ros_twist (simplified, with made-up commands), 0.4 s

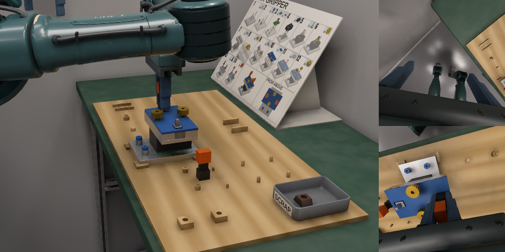R 449 -242 108, 1 0 -100, 58 82 1, 17. L 489 169 255, 0 0 -100, 0 -100 0, 110. Base. Camera -336 -853 484, 75 52 -40, 57 -82 1

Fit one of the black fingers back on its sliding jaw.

right_twist: {linear: {x: 0.001, y: 0.001, z: -0.028}, angular: {x: 0.00, y: 0.00, z: 0.00}}
right_gripper: {position: 0.010}
left_twist: {linear: {x: 0.000, y: 0.000, z: 0.000}, angular: {x: 0.00, y: 0.00, z: 0.00}}
left_gripper: {position: 0.110}
cmd_vel: {linear: {x: 0.000, y: 0.000}, angular: {z: 0.000}}
